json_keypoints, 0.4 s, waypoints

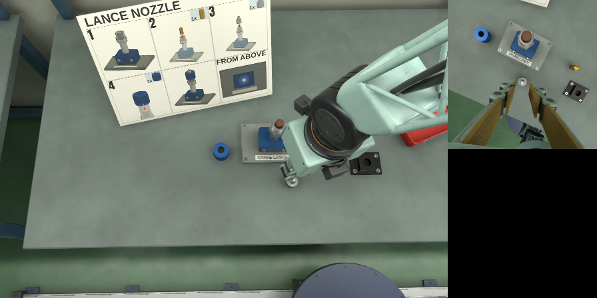R 461 298 130, 1 0 -100, 30 -96 0, 34. Camera 276 473 894, 30 -1 -96, -3 -100 0
{"arm": {"points": [460.5, 297.4, 249.6, 453.1, 323.7, 129.6, 469.2, 271.8, 129.6]}}

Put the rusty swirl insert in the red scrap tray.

{"arm": {"points": [513.0, 318.2, 322.0, 504.8, 344.1, 202.0, 520.9, 292.2, 202.0]}}
